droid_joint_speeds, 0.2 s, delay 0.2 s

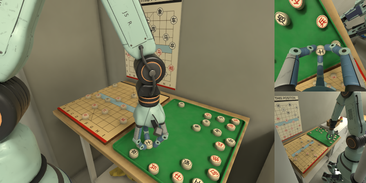R joints 37 14 136 17 23 -154, 238 -198 45, 0 0 -100, -21 98 0, 26, tips 0 -20 146, 18 10 146, -19 11 146. Torso joints 189. Base. Camera -104 -380 413, 76 49 -43, 52 -85 -4

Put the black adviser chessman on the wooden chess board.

[-0.25, -0.09, -0.09, -0.18, 0.13, 0.32, 0.92, 0.000, 0.000, 0.000, 0.000, 0.000, 0.000, 0.000, 0.000, 0.000, 0.000, 0.000, 0.000, 0.00]
